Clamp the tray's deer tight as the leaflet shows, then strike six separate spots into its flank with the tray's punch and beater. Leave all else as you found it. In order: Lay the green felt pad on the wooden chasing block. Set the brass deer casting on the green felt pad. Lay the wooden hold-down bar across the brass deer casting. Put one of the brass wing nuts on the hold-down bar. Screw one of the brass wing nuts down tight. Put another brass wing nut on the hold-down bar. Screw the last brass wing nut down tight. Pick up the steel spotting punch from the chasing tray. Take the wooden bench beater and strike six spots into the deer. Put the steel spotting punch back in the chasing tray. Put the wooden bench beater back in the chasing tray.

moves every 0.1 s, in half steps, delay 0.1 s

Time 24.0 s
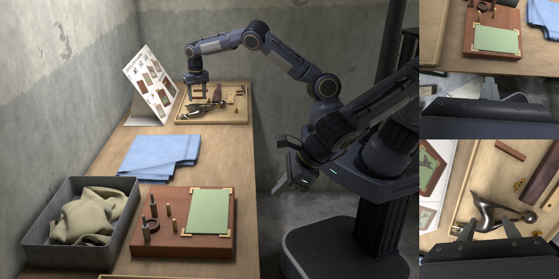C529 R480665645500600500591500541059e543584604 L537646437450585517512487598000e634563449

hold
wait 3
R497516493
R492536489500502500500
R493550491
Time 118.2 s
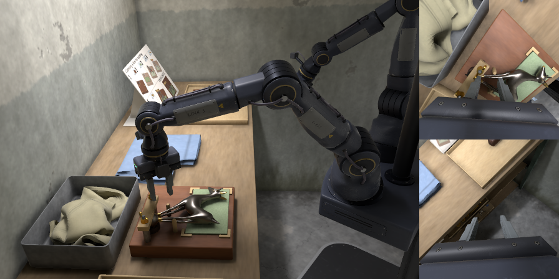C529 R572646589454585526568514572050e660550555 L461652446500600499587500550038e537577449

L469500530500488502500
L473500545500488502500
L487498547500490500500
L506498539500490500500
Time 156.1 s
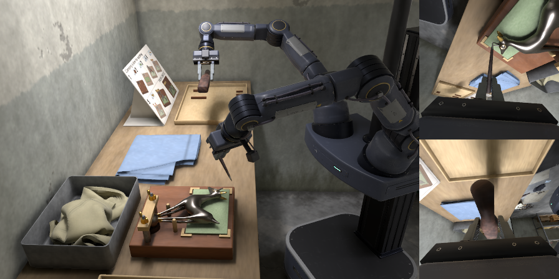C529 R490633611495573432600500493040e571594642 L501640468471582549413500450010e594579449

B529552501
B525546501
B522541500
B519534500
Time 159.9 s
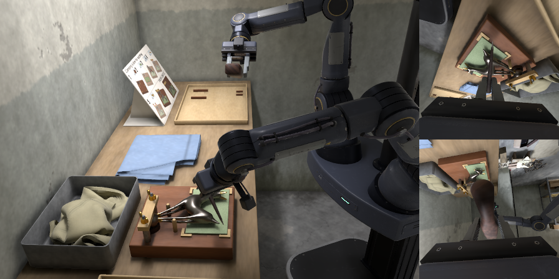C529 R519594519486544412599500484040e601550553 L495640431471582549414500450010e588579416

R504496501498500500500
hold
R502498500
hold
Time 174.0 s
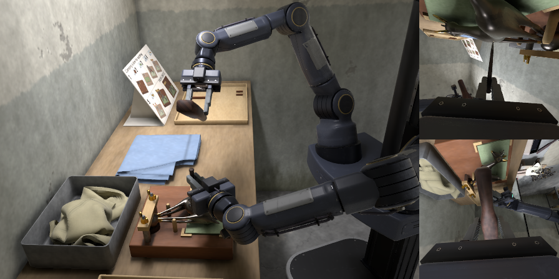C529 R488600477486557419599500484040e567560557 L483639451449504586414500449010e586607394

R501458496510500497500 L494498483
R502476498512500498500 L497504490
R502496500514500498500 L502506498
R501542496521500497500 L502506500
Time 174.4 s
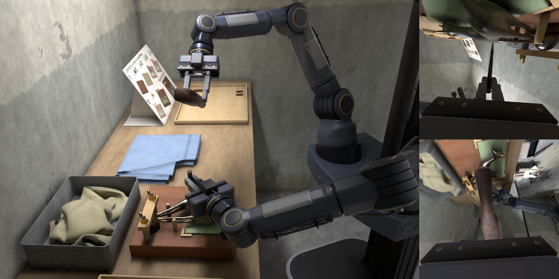C529 R488597476488567426599500484040e566561553 L482640448449504586414500449010e585608394

R499604492533500495500
R498706500564500491500
R502762512583500488500
R503578505525500496500
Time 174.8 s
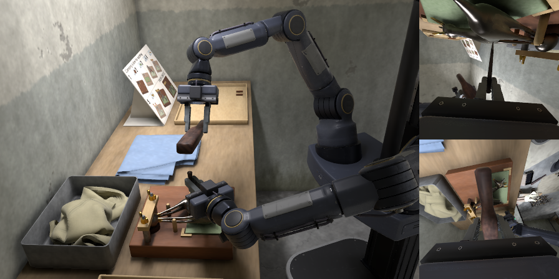C529 R487635476494591460599499484041e558566537 L482640448449504586414500449010e585609394

R501324492446500510500
R503260496437500513500 L505494505
R502340498469500506500 L505490505
R499424492498500500500 L507492497
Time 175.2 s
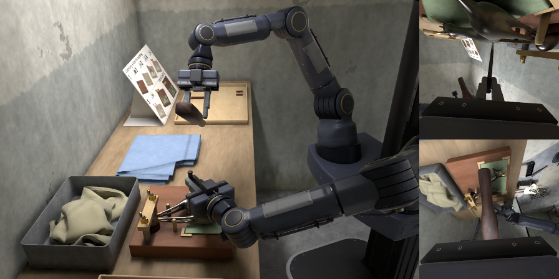C529 R487600474490576436599500484040e564562547 L483639448449504586414500449010e586608394

R501456494510500497500 L515496494
R502474500512500498500 L515500494
R504490503512500500500 L508506499
R508532501518500499500
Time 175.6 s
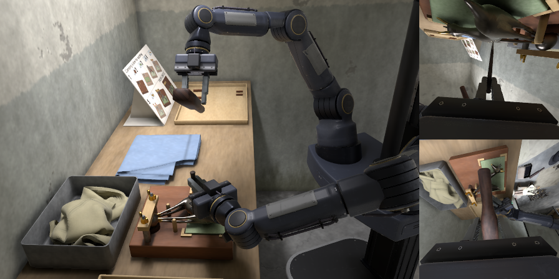C529 R487597474491583444599500484040e562563542 L484640447449504586414500449010e587607393

R518582501529500494500
R517670507554500490500 L502500500
R510750518581500487500
R504664513
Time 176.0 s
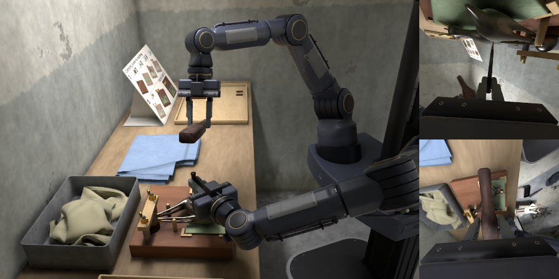C529 R490631476497598479599499484040e558568529 L485640447449504586414500449010e587608393

R501430496479500505500
R490282497431502514500 L504498503
R463338521446510512500 L503494505
R432456537475520506500 L500488502
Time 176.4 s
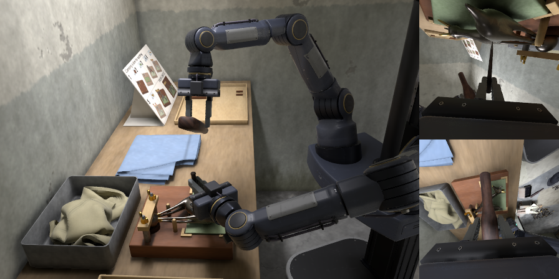C529 R486608477490589456598501481040e561564538 L485640448449504586414500449010e587607393

R419534541486528502500 L498484498
R427560542485532504500 L505480497494500497500
R444570536487532506500 L514486488476500486500
R457568530487528506500 L522494477457502476500
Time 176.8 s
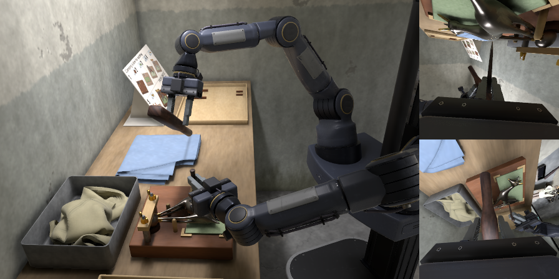C529 R470620484478584451591500460040e557567542 L485637446449513585414500449010e589601395

R469558522491518505500 L527500470444502468500
R480542513496510501500 L525504465438500465500
R493520507 L526506461437500463500
L528508460440500465500
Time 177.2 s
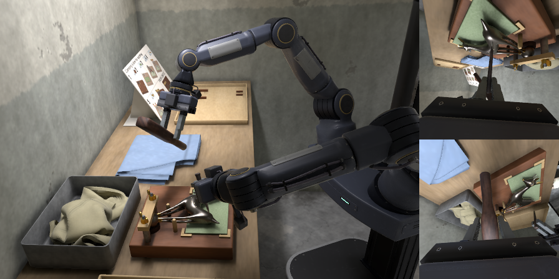C529 R465630488473582450587499451040e555568543 L490638438459559570414500450010e590584408

L528508462450500470500
L523508467461500478500
L515504482479500489500
hold
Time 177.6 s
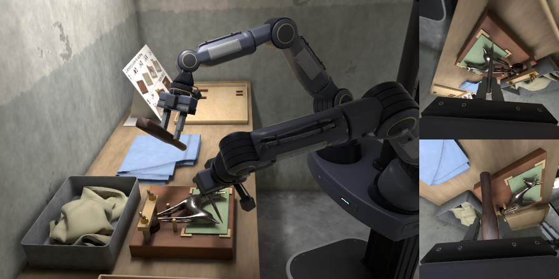C529 R465630488473582450587500451040e555568543 L495640432470582550414499449010e589578416

hold
hold
hold
R506490527500498502500
R510486558504494503500
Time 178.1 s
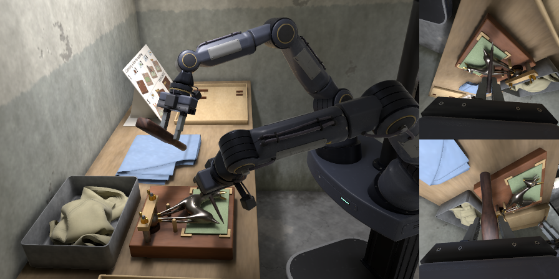C529 R466629490473582450588500452040e555567544 L495640432470582550414499449010e589578416

R513494591512486502500
R519510608520474501500
R519524618524468499500
R521532620529466498500
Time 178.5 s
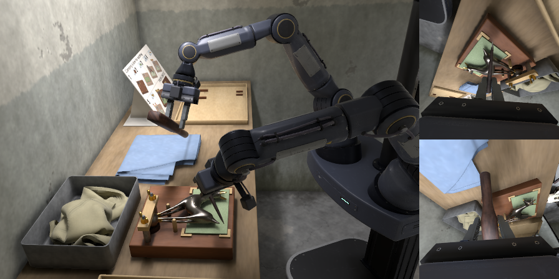C529 R469632515481589459595507471040e557566552 L495640432470582550414499450010e589578416

R522538616529466496500
R522540616529466496500
R520548612529466494500
R519556608529468492500
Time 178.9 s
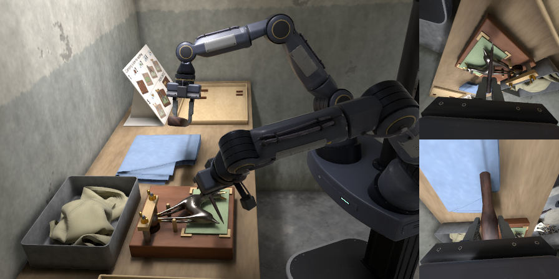C529 R473642539493597476600507498040e555568557 L495640432470582550414499450010e589578416

R516564599528472490500
R514568583522478491500
R511562552513486496500
R508550527
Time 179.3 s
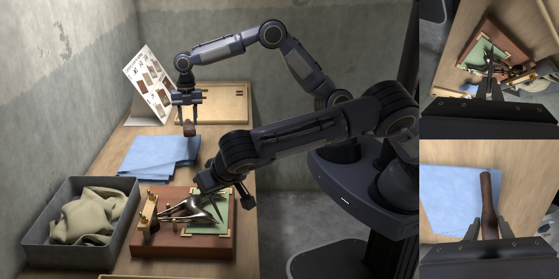C529 R476655554500599489599501512040e551572559 L495640432470582550414499450010e589578416

R505526511
R502506502500500500500
R502498498
hold
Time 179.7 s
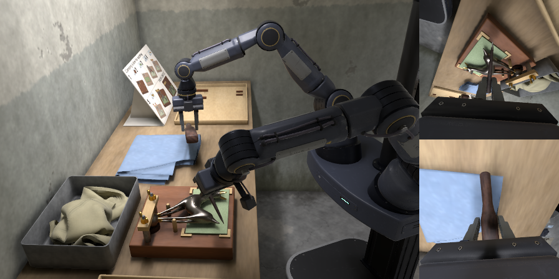C529 R476659555501599490599501513040e550573559 L495640432470582550414499450010e589578416

hold
B498496499
B495488497
L502498502498500500500 B492479494
R501498504498500500500 B489470491
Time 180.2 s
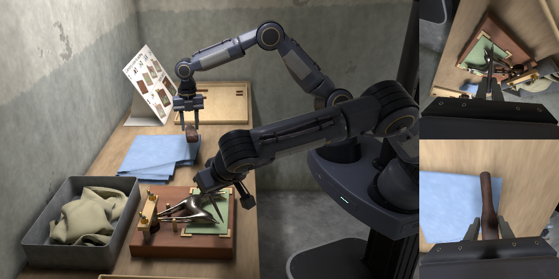C529 R476658559500599490599501512040e551573565 L495640436471581550413499450010e588578422

B486463489
B482456488
L503496505500500500500 B479450486
L504496503 B477445484
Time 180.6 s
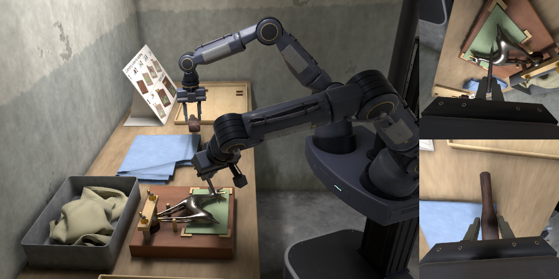C529 R479659583500599490600501509040e554573588 L493640459473582550412499453010e586578444

B477441483
B475437482
B474437481
B474436481
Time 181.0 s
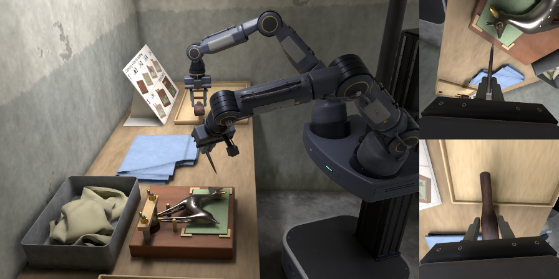C529 R485659619500599489600501503040e560573621 L492640495475582552409500458010e584578475

B473435481
B474437482
B476440483
B478444484
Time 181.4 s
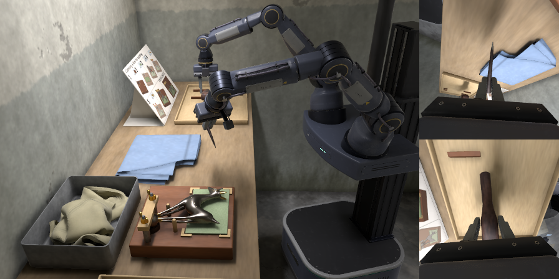C529 R493659657499599489600501498040e568573654 L494640533478582553407499463010e584578507

B480449485
B482456487
B485464489
B488470491
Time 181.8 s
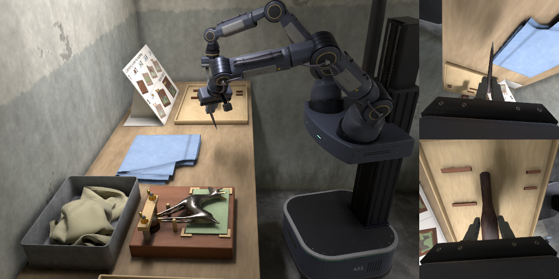C529 R501659686499599489600501494040e575573678 L496640561481582554406499467010e586579530

B492479494
B495487497
hold
hold
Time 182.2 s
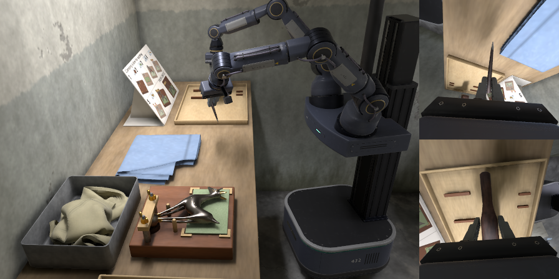C529 R504659696499599489600501492040e577573685 L497640572481582554405499468010e586579538

hold
hold
hold
hold
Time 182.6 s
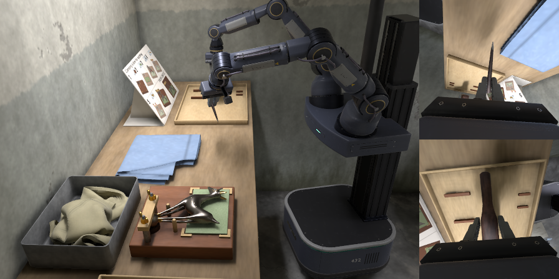C529 R504659696499599489600501492040e577573685 L497640572481582554405499468010e586579537

hold
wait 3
R504520501
R506546501
R506558499
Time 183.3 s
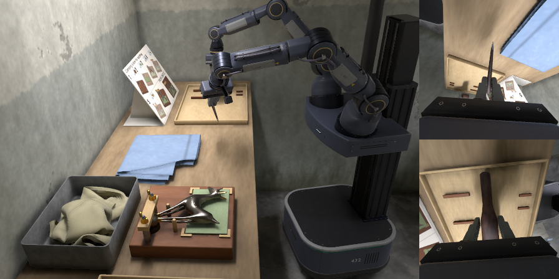C529 R504664696499599489600501492040e576575685 L497640571481582554405499468010e586579537

R502556498500500500500
R502550498
R502542500
R504530501
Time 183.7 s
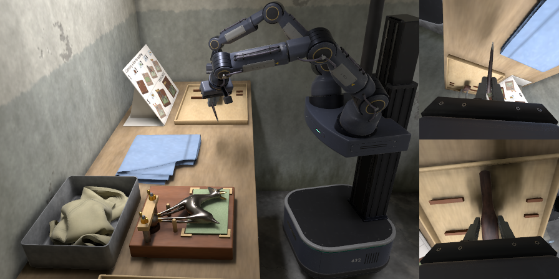C529 R504675696499599490600500492041e572578686 L497640571481582554405499468010e586578537

R504518501
R502506498498500500500
hold
hold
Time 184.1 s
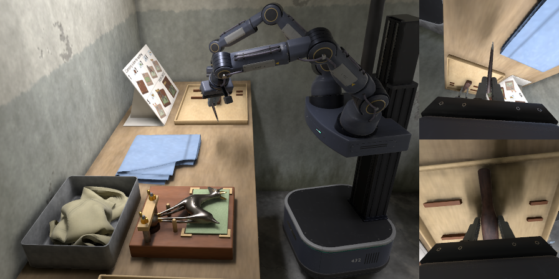C529 R505677696499599489600500492040e571579686 L498640571481582554405499468010e586579537

R502498500
hold
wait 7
R502498500500500500516
hold
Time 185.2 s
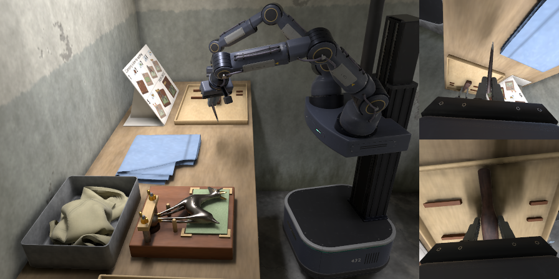C529 R505677696499599489600500492040e571579686 L497640571481582554405499468010e586579537

hold
R502498498
hold
hold
R502482500 L506494511
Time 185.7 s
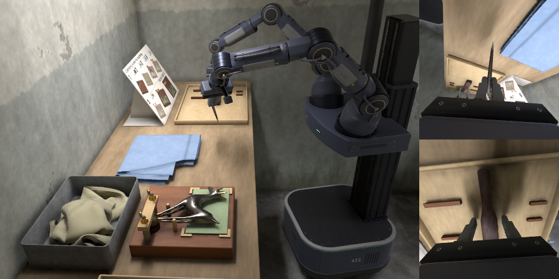C529 R505677696499599489600500492056e571579686 L497640571481582554405499468010e586579537

R502456500 L515490535496498499500
R506424499503496505500 L524494556486492500500
R512396498504488513500 L530508571470482498500
R520386491509476523500 L537522580460476494500
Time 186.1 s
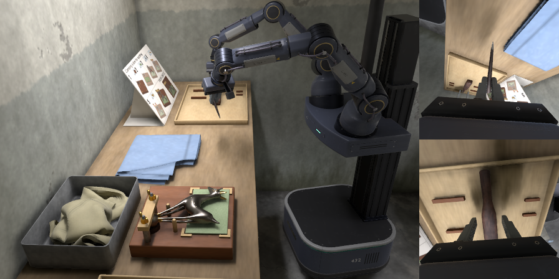C529 R505665696497600491600503495056e579572685 L501639580480586547407498464010e590572545

R525390483515464537500 L540530585457472488500
R534398475522454542500 L541540581456472480500
R542406472527450540500 L540544574458474472500
R547414466527450536500 L539550568460478466500
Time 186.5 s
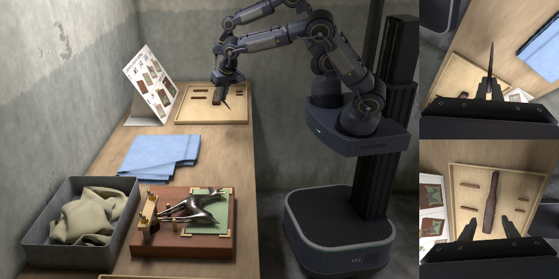C529 R511643692472596499593528525056e605558686 L509647598485598514415494448010e589571570

R554418459530450531500 L538558562465482465500
R563420453530448527500 L532560547472488472500
R570426450529446520500 L518552527486496486500
R576430446528446514500 L510538512
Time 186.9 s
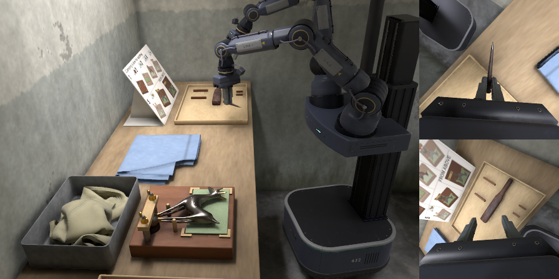C529 R523625684450587503568537564056e631555692 L516659610507599489421499439010e582583587

R581436443527444508500 L504518503
R581444441524444503500 L502502500502500500500
R586448438520442501500
R590454436519444497500
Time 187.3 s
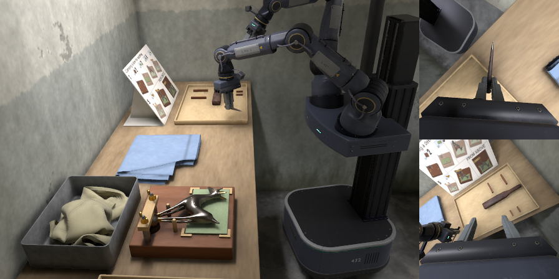C529 R540612672444583497532525592056e649561700 L516663611508599490421500439010e581584587

R593460433515444494500 L500498498500500500500
R593470433511452495500
R590480436507468497500
R572498450503484496500
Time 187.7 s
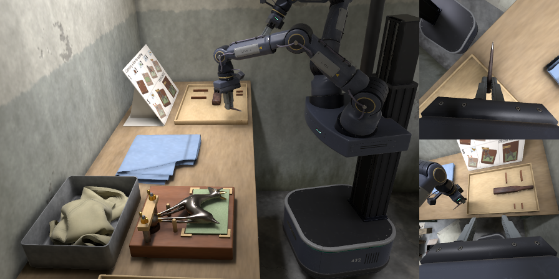C529 R559605658448584486496514599056e657568708 L516663611508599489421500439010e581584587

R541526470
R518532486 L502498498
R507516495
hold
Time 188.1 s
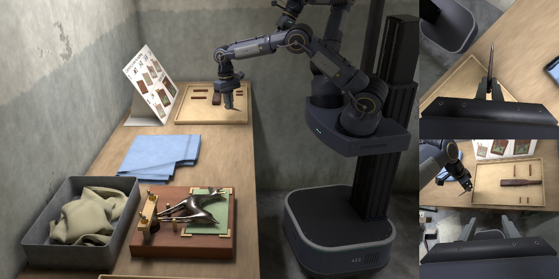C529 R567609653449585485492513599056e659569709 L516663611508599490421500439010e581584587

hold
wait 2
R503498496 L501498496
hold
hold
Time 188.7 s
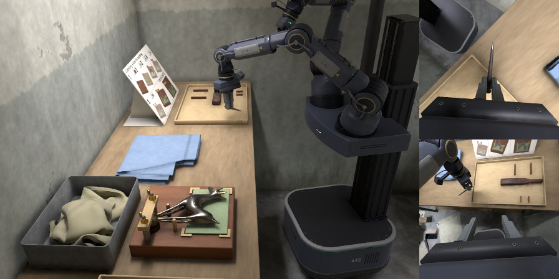C529 R567609653450585484492514599056e659569708 L516663611508599490421500439010e581584587

hold
hold
B501498493
B502496481
B503493468
